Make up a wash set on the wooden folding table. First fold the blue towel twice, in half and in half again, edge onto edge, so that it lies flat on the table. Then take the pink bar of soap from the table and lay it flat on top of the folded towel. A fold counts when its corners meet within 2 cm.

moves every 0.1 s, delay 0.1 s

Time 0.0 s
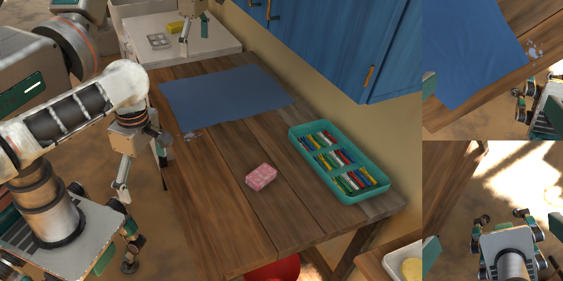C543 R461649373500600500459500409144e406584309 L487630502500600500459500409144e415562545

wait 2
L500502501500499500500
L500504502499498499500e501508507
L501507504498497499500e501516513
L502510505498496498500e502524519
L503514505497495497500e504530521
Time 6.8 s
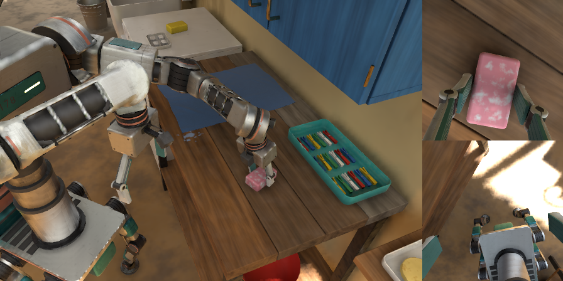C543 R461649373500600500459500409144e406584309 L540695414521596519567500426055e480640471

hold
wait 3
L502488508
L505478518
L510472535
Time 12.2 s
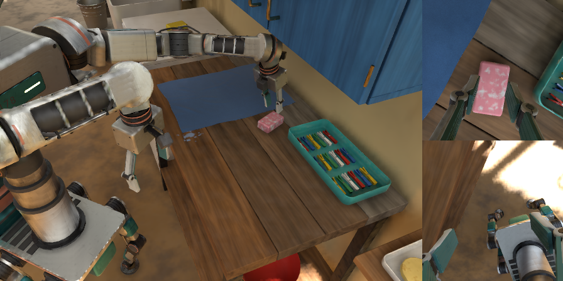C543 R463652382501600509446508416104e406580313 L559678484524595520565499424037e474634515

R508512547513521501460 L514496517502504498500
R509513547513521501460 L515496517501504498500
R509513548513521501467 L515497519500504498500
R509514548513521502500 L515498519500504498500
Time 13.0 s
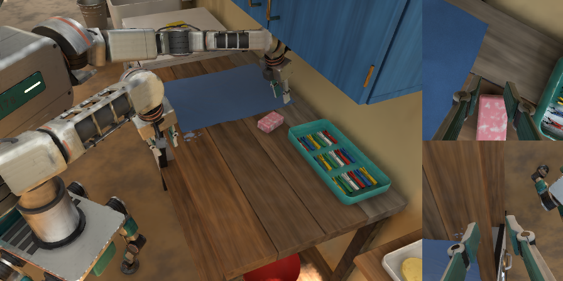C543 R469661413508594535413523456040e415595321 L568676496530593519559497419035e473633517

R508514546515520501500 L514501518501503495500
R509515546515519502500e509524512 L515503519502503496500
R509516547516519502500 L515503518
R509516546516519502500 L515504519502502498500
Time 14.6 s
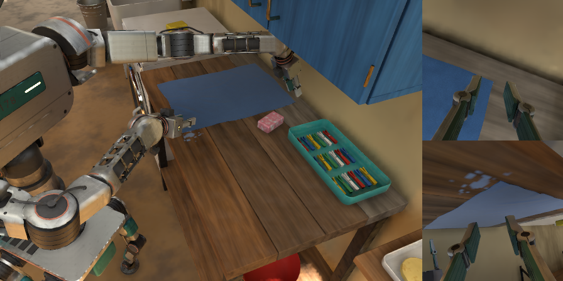C543 R479684469537548579408505540040e421644340 L585685518540589523550499414035e475634512

hold
hold
hold
hold
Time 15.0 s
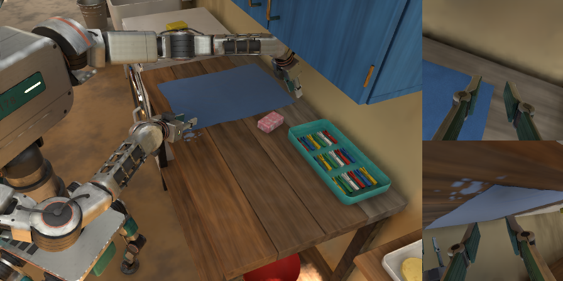C543 R479687473540542581410500544040e418654343 L586686519541588524550500413035e476634511

R500510500 L501511501
R500519500 L502520501
R500525500 L503526501
R500524500 L503524500
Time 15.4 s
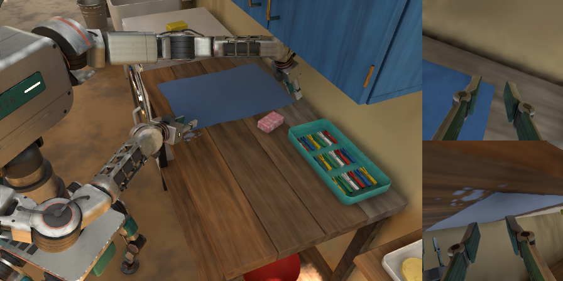C543 R479691473540542581410500544040e417656343 L586690519541588524550500413035e476635511

R500519500 L502519499
R499514499 L500513500
R494509498 L499508500
R489504496 L498505500
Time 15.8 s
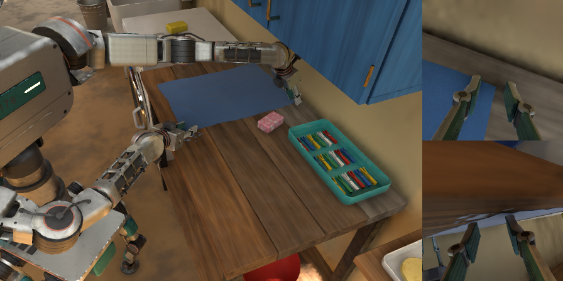C543 R479697473540542581410500544040e416659344 L587696519541588524550500413035e476638508

R489502495
hold
hold
L500503500
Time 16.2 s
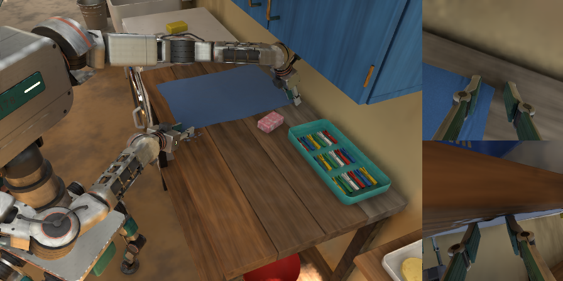C543 R476697471540542582410500544040e414662342 L587696519541588524550500413035e476638509

hold
hold
R500502500500500500460 L500503500499500500465
hold
hold
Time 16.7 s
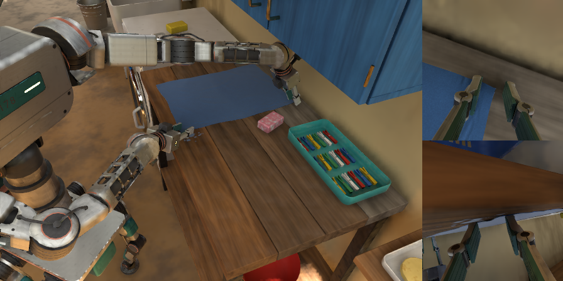C543 R476697472540541582410500544038e414663342 L586696519541588524550500413025e476638509

hold
hold
hold
hold
hold
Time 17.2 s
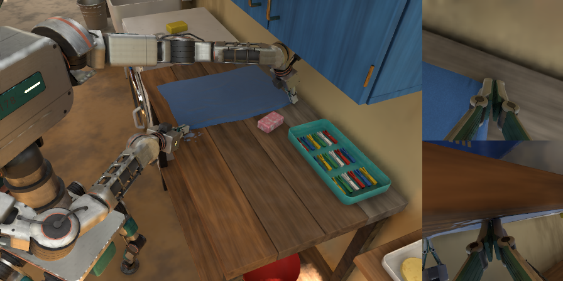C543 R476697471540541582410500544001e414663342 L586697519541588523550500413002e476638510

R500489497498500501500 L498489501499500499500
R501476493497500501500 L496476502497500497500
R503459487496500500500e513466486 L492460503494499495500
R504450481495501500500e514458481 L488451504491498493500
R506449472495501500500e513455474 L484449506489496492500
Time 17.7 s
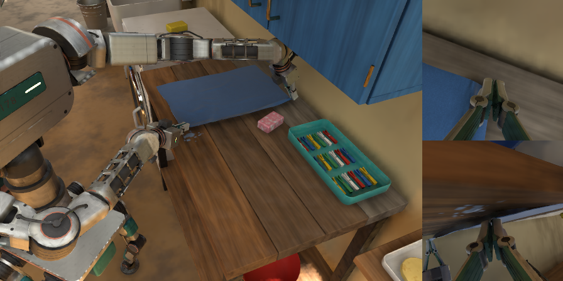C543 R477691470540544581410501544001e416658340 L585691519543588521550496414002e473638516

R508452464495501501500e509456469 L481452508488495492500
R509459456495501501500e504460463 L477459508487493493500
R511467449496501501500e499464459 L473467508486492494500
R512478443496502501500 L467479507485490494500
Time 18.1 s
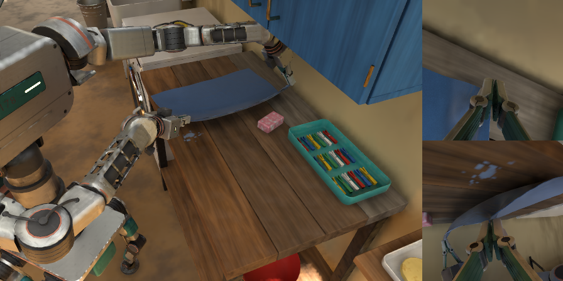C543 R479675459541548577411503546001e419644331 L580675521551585513553481418002e466635531

R514487440496502501500 L462488506484489495500
R514494438496502501500 L455495503484488496500
R513498438496501501500 L450498501484488497500
R513499438496502501500 L444500498485488498500
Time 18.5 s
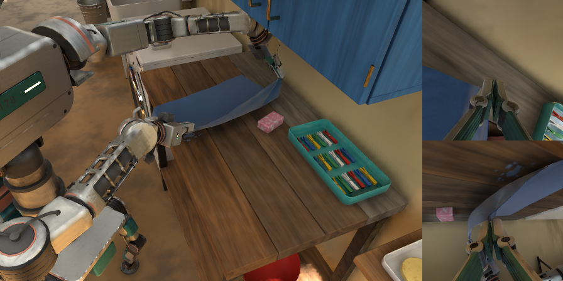C543 R483669440542552574412504547001e417636317 L568669523556583506561464429002e453632546

R513500439 L440501495485488499500
R513500442497502501500 L437502492485488500500
R512499445497502500500 L436502490486489501500
R511497449497502500500 L436499488487489502500e451463522
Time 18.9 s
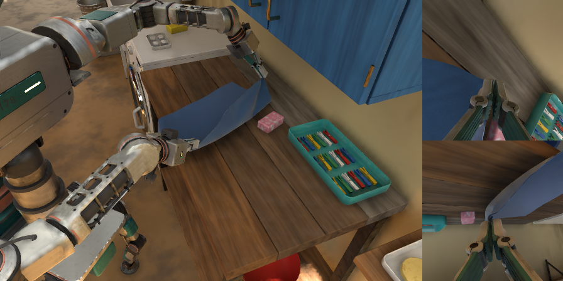C543 R488669420543555571413505549001e411633304 L549669522558581500568452445002e436622559

R510493454497503500500 L437495486489489502500
R509485459497503500500 L440487485490490503500
R508477463497503500500 L443479485491491503500
R507469468497502499500 L447471485492492503500
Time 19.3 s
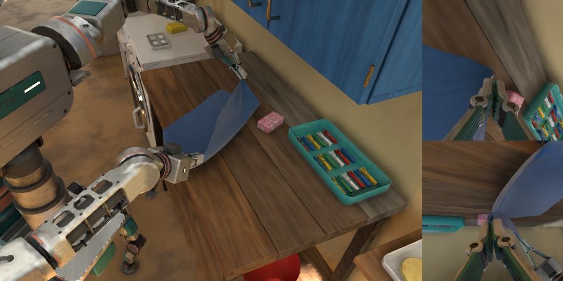C543 R491667404545557568414507551001e406631296 L529667518558582497574446460002e420610566

R506464471498502499500 L450465485493492503500
R505459475498502499500 L453460484495493503500
R505456477499502499500 L455457485496494503500
R505453480499502499500 L458454485497494503500
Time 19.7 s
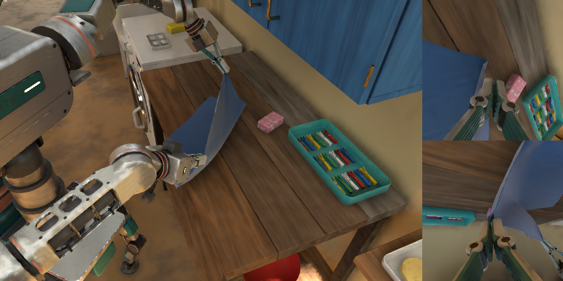C543 R493658395547559566415509553001e403624291 L514658513556583496578445470002e409602567

R504453481499502499500 L460453485497495502500e479481497
R504451483499502498500 L462451485498495502500e481480496
R503450484499502498500 L463450485499495502500e482477495
R503449486499502498500 L464449485e483471491
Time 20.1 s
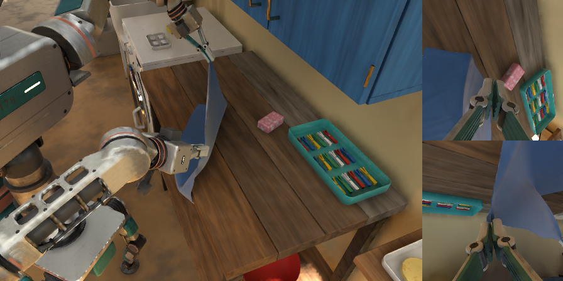C543 R495641387550559564417511555001e401615289 L498641508555584497581446478002e401595567

R502448486499502498500 L465448484500496501500e481467489
R502449487499502498500 L465448484500496501500e473457482
R502449488500502498500 L466448484501496501500e465449476
R502451489500502498500 L467450484501496500500
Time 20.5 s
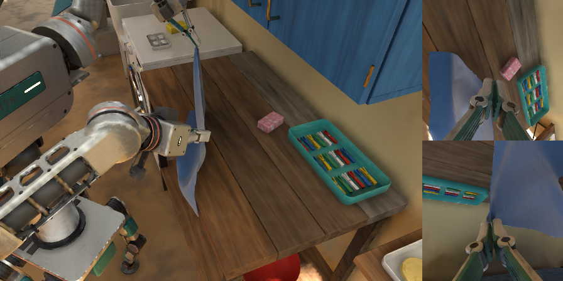C543 R496624383552558562418513556001e400606288 L487625503554584500583447482002e394584563

R501455490500502498500 L469453484501497500500
R501463492499502498500 L473461485501497500500e477474482
R501471494 L478470488e485484487
R501482496 L486481492500499500500
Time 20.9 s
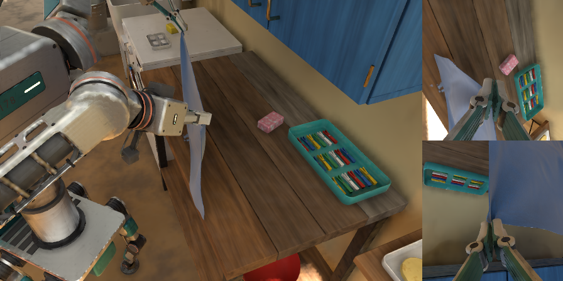C543 R496609379555557561420515558001e398599289 L476609498554584504583447484002e383570555

hold
hold
hold
hold
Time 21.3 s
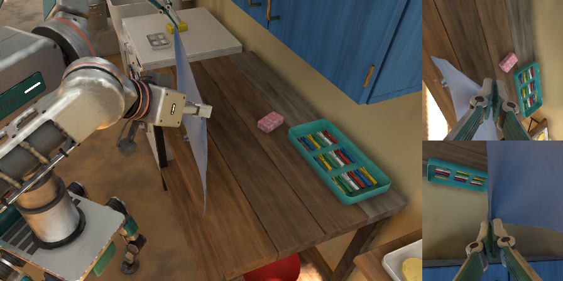C543 R496604378555557560420515558001e398596290 L472605496554584505584447485002e381568553

hold
hold
hold
hold
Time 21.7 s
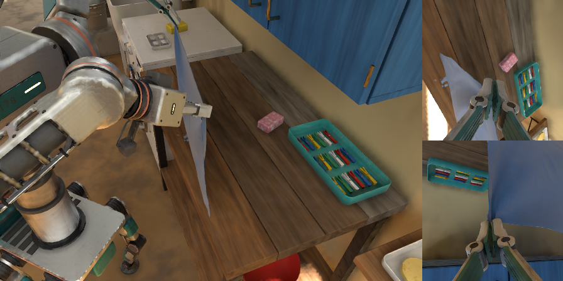C543 R496604378555557560420516558001e398596290 L472605496554584504584447485002e381568553

hold
hold
hold
hold
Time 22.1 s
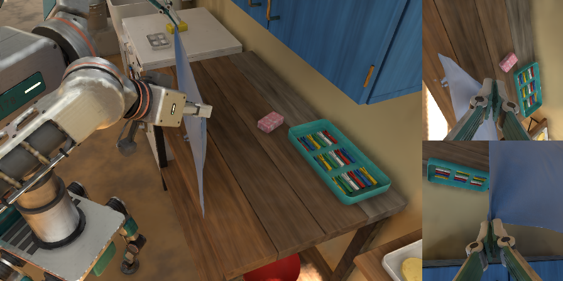C543 R496604378555557560420516558001e398596290 L472605496554584504584447485002e381568553

hold
hold
hold
hold
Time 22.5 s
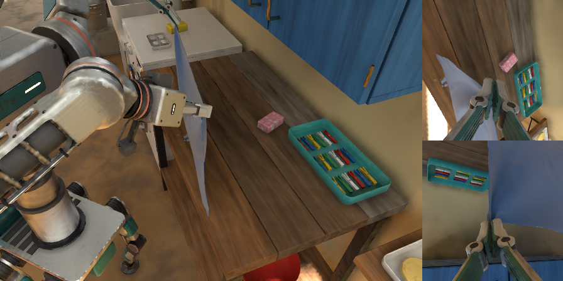C543 R496604378555557560420516558001e398596290 L472605496554584504584447485002e381568553

hold
hold
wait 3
R502510501 L502510500501500500500
R506521501500501499500 L506520501503501499500
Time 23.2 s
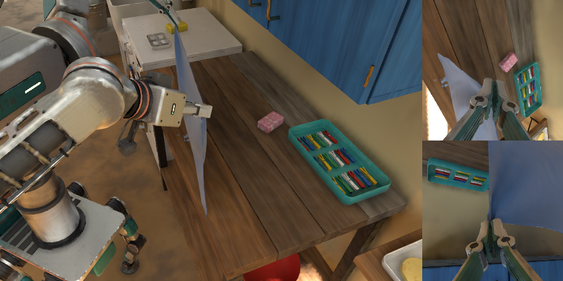C543 R496604378555557560420516558001e398596290 L472605496554584504584447485002e381568553

R515529503500501498500 L515528502504501499500
R524529504500501498500 L525528504505501499500e526505506
R535525507499501498500 L535525506506501499500e536503504
R543521508499502498500 L543521508506502498500
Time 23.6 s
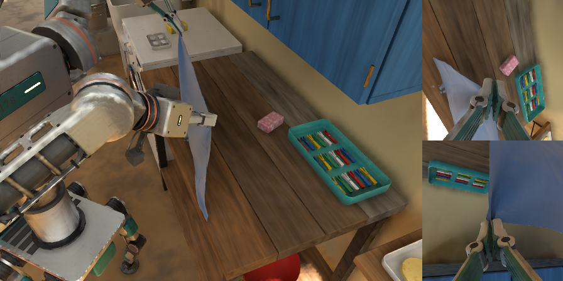C543 R500612379556557560421517559001e400601290 L476612496555583507583447482002e385569554

R549518510499502497500 L549517509507502498500
R551516510 L551515509507502497500
R550518509500502497500 L551516508507502497500e543505498
R548521508500502497500 L548520508506502497500e542510500
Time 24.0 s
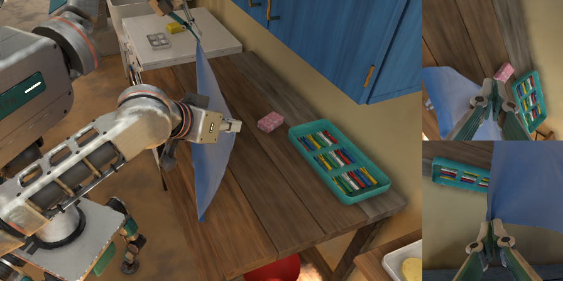C543 R515618382558556559422519559001e408604300 L491618499556582512582448477002e399569554

R542529508500502497500 L542529507506502497500e539514501
R536537507500502497500 L536537506506502497500e535517502
R532542506 L532542505506501497500e534519502
R532544505500502498500 L531544505505501498500
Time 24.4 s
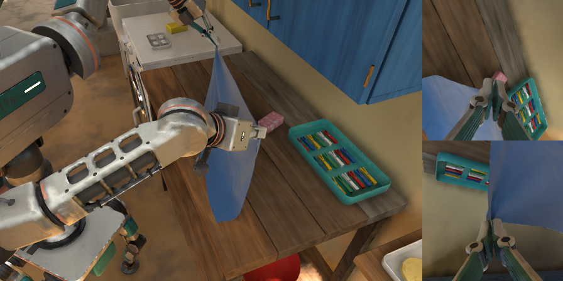C543 R529627385560555558423520560001e415610312 L506627502558580517580448471002e412572554

R532544506 L531544505504501499500
R531543506501501498500 L531543506503501501500
R528542505 L528541505502501502500
R524540503 L524540504501501502500e526522499
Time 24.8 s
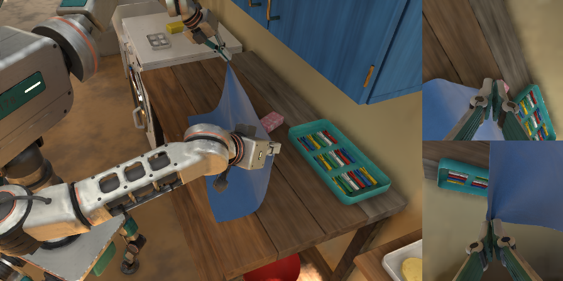C543 R539639387561554558424521561001e420618323 L515639503559578520580449468002e424578554

R517538503501501499500 L517537503500501503500e521521500
R511533502 L511533503500501503500e517519500
R505523501 L506522501
R502512499 L502511500
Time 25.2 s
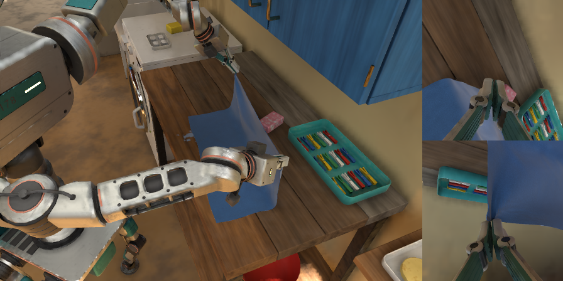C543 R546654388562552559424521562001e423625334 L523654505556580521581452467002e431585553

R500503500500501500500
L499501500
hold
hold
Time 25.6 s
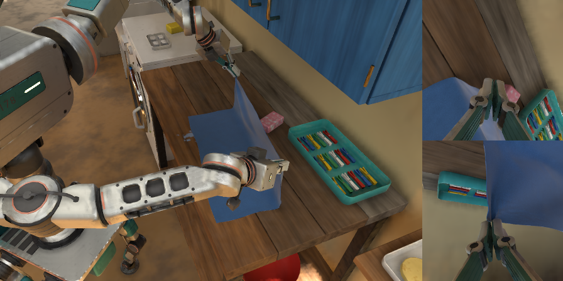C543 R547657388563552558425521562001e423627335 L523657505556581521581453466002e433586553

hold
R500500500
hold
hold
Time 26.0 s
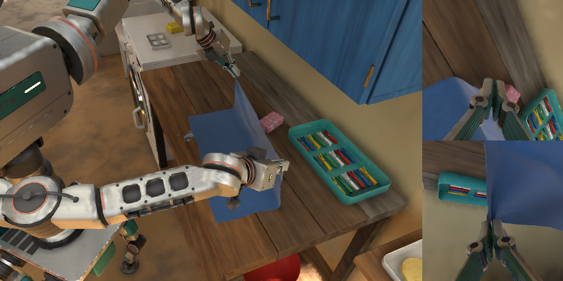C543 R547657388563552558425521563001e423627335 L523657505556581521581453466002e433586553

hold
hold
hold
hold
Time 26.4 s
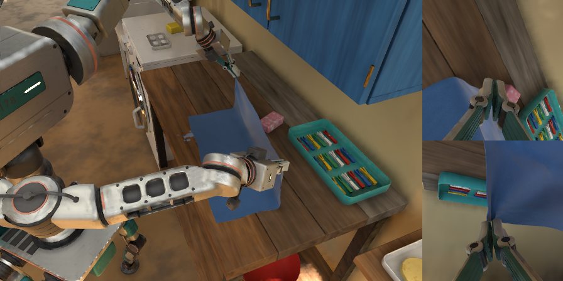C543 R547657388563552558425521563001e423627335 L523657505555581521581453466002e433586553

hold
hold
hold
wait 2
R492506498 L492506498499500504500
